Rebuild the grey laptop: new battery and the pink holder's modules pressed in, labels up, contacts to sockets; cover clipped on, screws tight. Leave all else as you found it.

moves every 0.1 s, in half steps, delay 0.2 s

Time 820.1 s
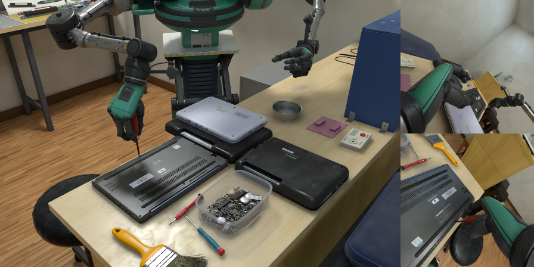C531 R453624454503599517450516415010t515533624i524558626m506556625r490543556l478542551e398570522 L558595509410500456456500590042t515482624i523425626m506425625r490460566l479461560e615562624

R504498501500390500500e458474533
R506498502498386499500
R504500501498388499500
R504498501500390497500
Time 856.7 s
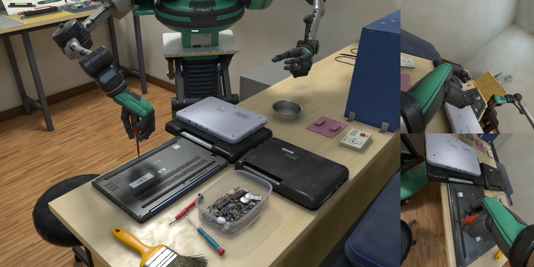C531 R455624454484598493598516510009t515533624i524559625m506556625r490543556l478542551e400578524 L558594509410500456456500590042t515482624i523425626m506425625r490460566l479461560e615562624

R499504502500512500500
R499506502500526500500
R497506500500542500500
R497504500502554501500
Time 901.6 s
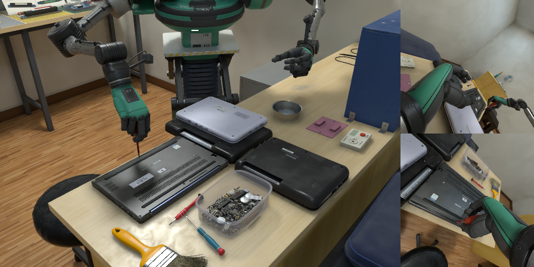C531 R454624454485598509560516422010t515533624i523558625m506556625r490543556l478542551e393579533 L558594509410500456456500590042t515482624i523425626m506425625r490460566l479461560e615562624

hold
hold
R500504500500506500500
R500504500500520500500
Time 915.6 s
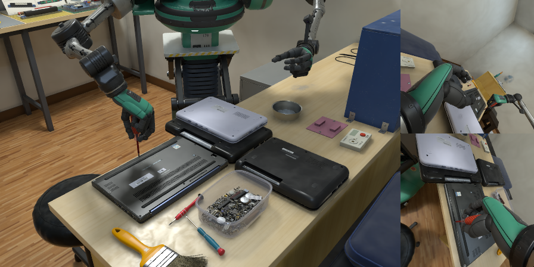C531 R455624454483598496599517502009t515533624i524558625m506556625r490543556l478542551e400578524 L558595509410500456456500590042t515482624i523425626m506425625r490460566l479461560e615562624

R497506497500552500500
R497506497500566500500
R496504499501580498500
R496504499501586498500
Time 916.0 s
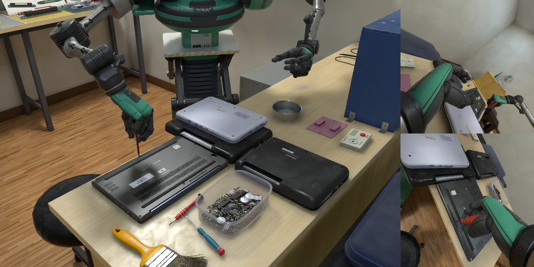C531 R455624454483598500596517477009t515533624i524558625m506556625r490543556l478542551e397578527 L558594509410500456456500590042t515482624i523425626m506425625r490460566l479461560e615562624

R496506499500586500500
R497504500502578501500
R497504500502564501500
R498504499500544500500
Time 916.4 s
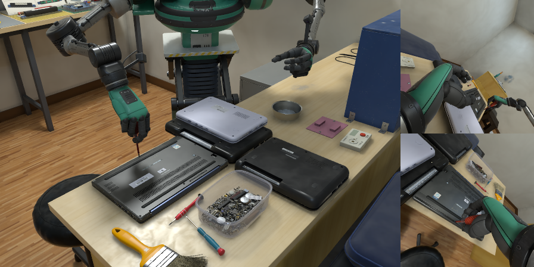C531 R454624453486599510567517427009t515533624i524558625m506556625r490543556l478542551e393578532 L558594509410500456456500590042t515482624i523425626m506425625r490460566l479461560e615562624

R500504500500522500500
hold
hold
R500504500500502500500
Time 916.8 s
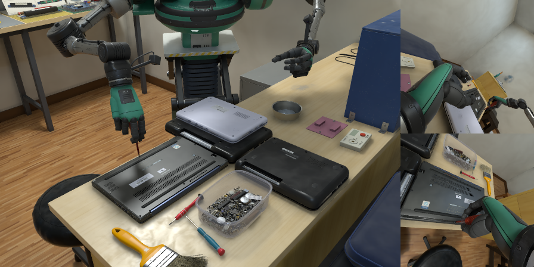C531 R454624453490598514539517410009t515533624i524558625m506556625r490543556l478542551e393579532 L558594509410500456456500590042t515482624i523425626m506425625r490460566l479461560e615562624

R499504502500514500500
R499504502500528500500
R499506502500544500500
R497506503500556500500
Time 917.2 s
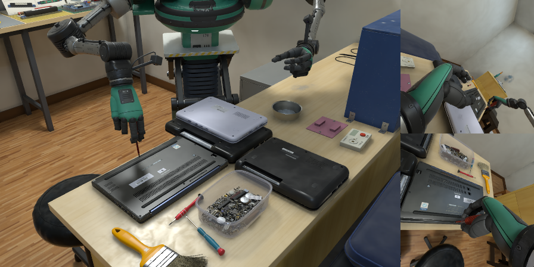C531 R453624453491599515533517407009t515533624i524558625m506556625r490543556l478542551e393579532 L558594509410500456456500590042t515482624i523425626m506425625r490460566l479461560e615562624

R496504505500572500500
R496504505502586501500
R496504505502590501500
R497506503500586500500
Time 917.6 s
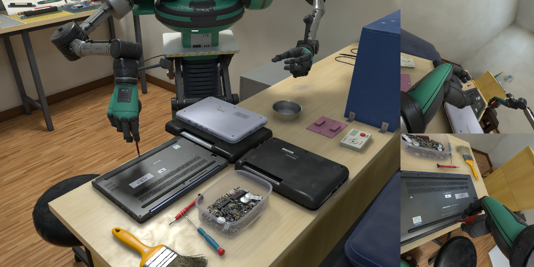C531 R453624454499599517489517402009t515533624i524558625m506556625r490543556l478542551e396582531 L558594509410500456456500590042t515482624i523425626m506425625r490460566l479461560e615562624

R497506503500572500500
R497504503502556501500
R499504502502532501500
hold
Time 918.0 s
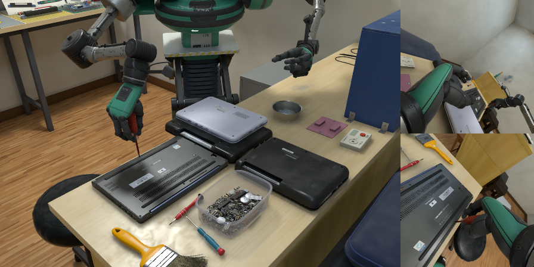C531 R453624455509599514438517423009t515533624i524558625m506556625r490543556l478542551e404587527 L558594509410500456456500590042t515482624i523425626m506425625r490460566l479461560e615562624

hold
R500496500
R500488500500492500500
R501488498500456500500
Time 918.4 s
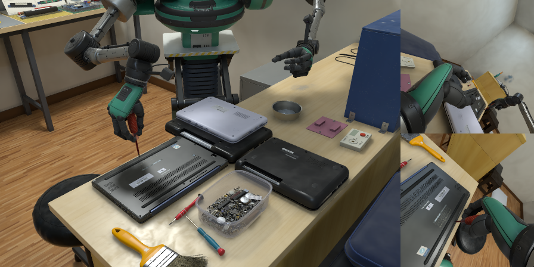C531 R453624455510599514431517429009t515533624i524558625m506556625r490543556l478542551e406588526 L558594509410500456456500590042t515482624i523425626m506425625r490460566l479461560e615562624

R504492498500416500500
R504498498500396500500e445468527
R504498498500392500500
R504498498500390500500
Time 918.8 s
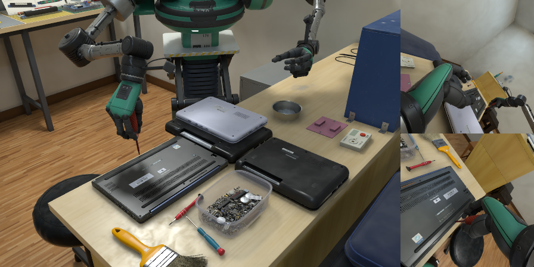C531 R453623454503598517464517408010t515533624i524558625m506556625r490543556l478542551e402586528 L558594508410500456456500590042t515482624i523425626m506425625r490460566l479461560e615562624

R506500499498390499500
R506498499498392499500
R504498501498392499500
R504498501500390497500
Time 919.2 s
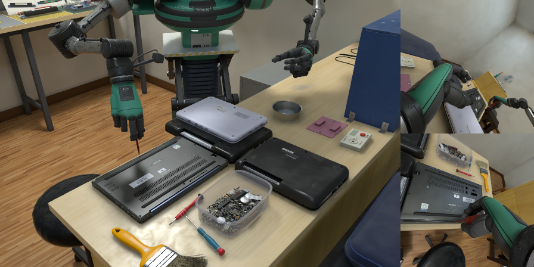C531 R454623454489598515540518410009t515533624i524558625m506556625r490543556l478542551e394580532 L558595508410500456456500590042t515482624i523425626m506425625r490460566l479461560e615562624

R504498501500390497500
R504498501500392497500
R503500503498392499500
R503500503500392500500
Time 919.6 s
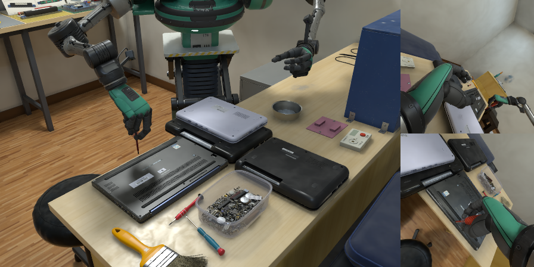C531 R454623454483598503592517465009t515533624i524558625m506556625r490543556l478542551e395578529 L558594508410500456456500590042t515482624i523425626m506425625r490460566l479461560e615562624

R502498504500390500500
R502498504500390500500
R500500503500392500500
R499502504502392501500e551474459
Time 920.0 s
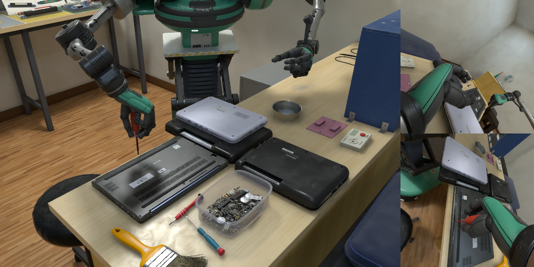C531 R455623454486599490590517541009t515533624i524558625m506556625r490543556l478542551e404577520 L558595508410500456456500590042t515482624i523425626m506425625r490460566l479461560e615562624

R499502504502400501500e537464463
R499500502502436501500
R497500500500476503500
R497498500
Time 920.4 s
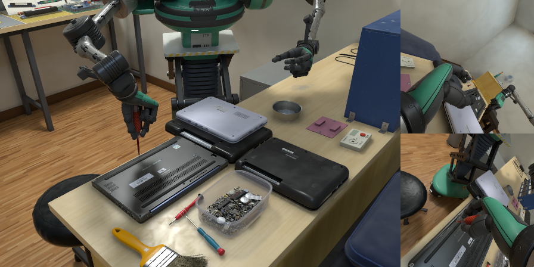C531 R455623455497599484539516591009t515533624i524558625m506556625r490543556l478542551e413572512 L558595508410500456456500590042t515482624i523425626m506425625r490460566l479461560e615562624

R497498500500500500500
hold
R500500500
hold
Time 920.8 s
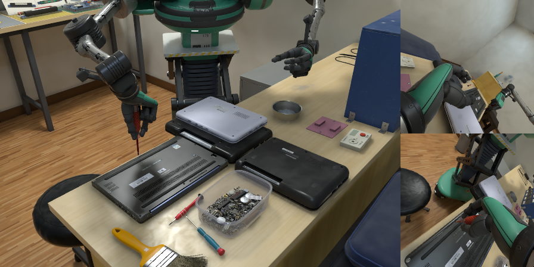C531 R455623455498599484534516593009t515533624i524558625m506556625r490543556l478542551e415571511 L558594509410500456456500590042t515482624i523425626m506425625r490460566l479461560e615562624

R502506501
R502510501
hold
hold
hold
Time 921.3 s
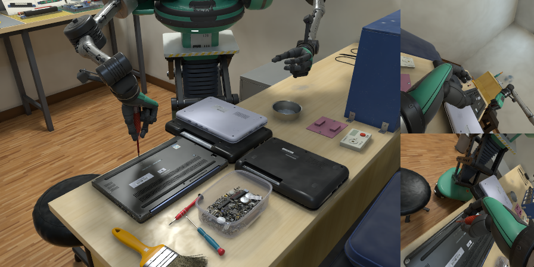C531 R455624455498599484535516592009t515533624i524558625m506556625r490543556l478542551e415572511 L558595508410500456456500590042t515482624i523425626m506425625r490460566l479461560e615562624

R500502500500508500500
R500502500500522500500
R500504500500536500500t503516494i497490496
R500504497500550500500
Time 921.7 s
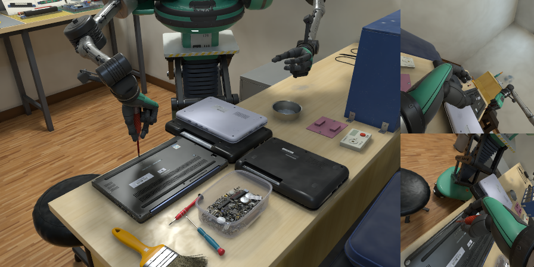C531 R455624455497599484538516591009t515533624i524558625m506556625r490543556l478542551e415572511 L558594509410500456456500590042t515482624i523425626m506425625r490460566l479461560e615562624

R500504497500566500500
R498504499500582500500
R498504499500590500500
R497504497498590499500
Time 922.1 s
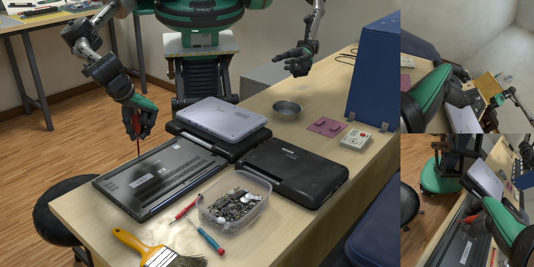C531 R455624454490599486571517568010t516533624i523559625m506556625r490543556l478542551e411574514 L558595509410500456456500590042t515482624i523425626m506425625r490460566l479461560e615562624

R497504497500578497500
R497504500501564498500
R499504502500544500500
R499504502500522500500
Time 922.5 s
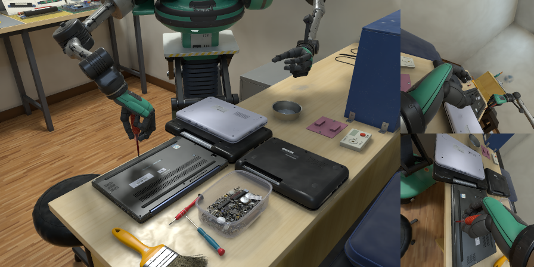C531 R455624454485599494597516517010t516533624i523559625m506556625r490543556l478542551e402577522 L558594509410500456456500590042t515482624i523425626m506425625r490460566l479461560e615562624

Rt501516495i499490497
hold
hold
R500504500500506500500
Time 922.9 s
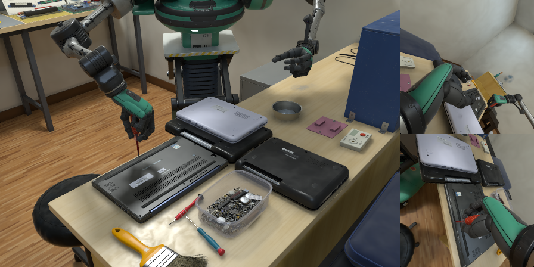C531 R455624454484599496599516502010t515533624i523558625m506556625r490543556l478542551e399577525 L558595509410500456456500590042t515482624i523425626m506425625r490460566l479461560e615562624

R498504499500522500500
R497504497502538501500
R497504497502552501500
R496504499500566500500
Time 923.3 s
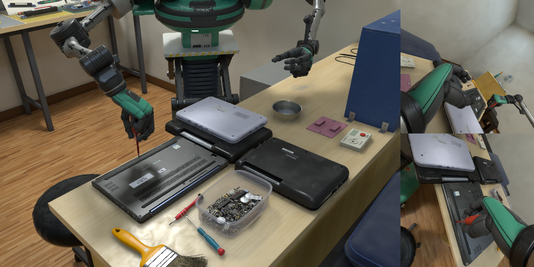C531 R455624454483599497598516492010t515532624i524558625m506556625r490543556l478542551e398577525 L558594509410500456456500590042t515482624i523425626m506425625r490460566l479461560e615562624

R496506499500580500500
R496504499500586500500
R496504499500586500500
R497506500500578500500
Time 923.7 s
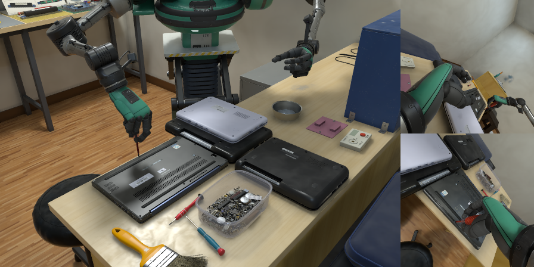C531 R454624454484598506582517445010t515532624i524558625m506556625r490543556l478542551e394577530 L558594509410500456456500590042t515482624i523425626m506425625r490460566l479461560e615562624

R497506500500566500500
R497504500500546500500
hold
hold
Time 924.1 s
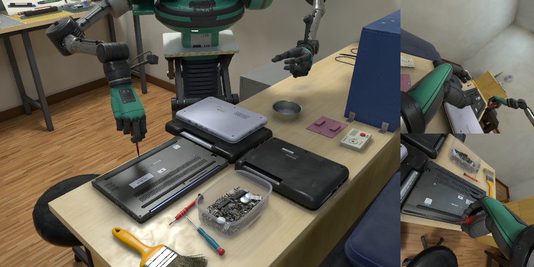C531 R454624454489599513544516412010t515532624i524558625m506556625r490543556l478542551e392578532 L558594509410500456456500590042t515482624i523425626m506425625r490460566l479461560e615562624

hold
R502506501500508500500
R502506501500522500500
R499504502503538500500
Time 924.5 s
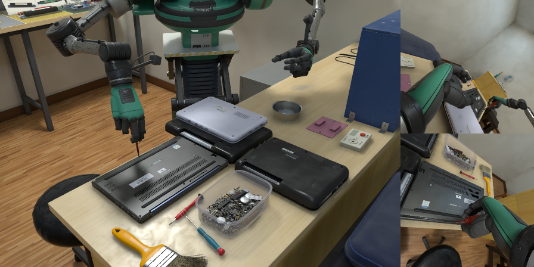C531 R454624454490599513539516409010t515532624i524558625m506556625r490543556l478542551e392578532 L558594509410500456456500590042t515482624i523425626m506425625r490460566l479461560e615562624

R499506502503550500500
R497506503500566500500
R496506505500582500500
R496504505502590501500
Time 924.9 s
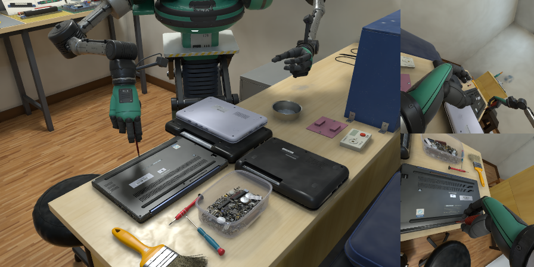C531 R453624454494599516511517402010t515532624i524558625m506556625r490543556l478542551e394580532 L558594509410500456456500590042t515482624i523425626m506425625r490460566l479461560e615562624

R497504503502590501500
R499504504502580501500
R499504504502564501500
R500504503502542501500
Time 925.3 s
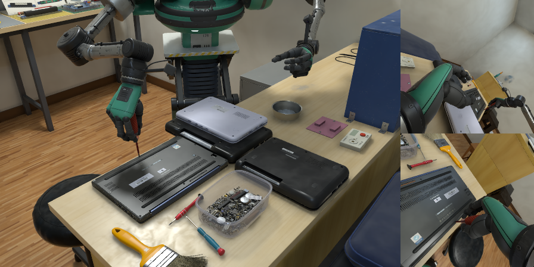C531 R453624454505599516451516414010t515532624i524558625m506556625r490543556l478542551e401585528 L558595509410500456456500590042t515482624i523425626m506425625r490460566l479461560e615562624

R499504502502520501500
hold
R500504500500502500500
hold
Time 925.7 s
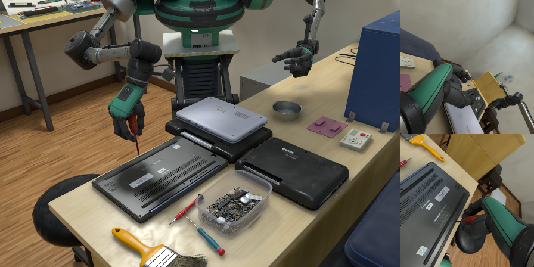C531 R453624455508599515431516430010t515532624i524558625m506556625r490543556l478542551e407588525 L558594509410500456456500590042t515482624i523425626m506425625r490460566l479461560e615562624

hold
R502496501
R502488501502492501500
R501488498500456500500
R501494498500416500500
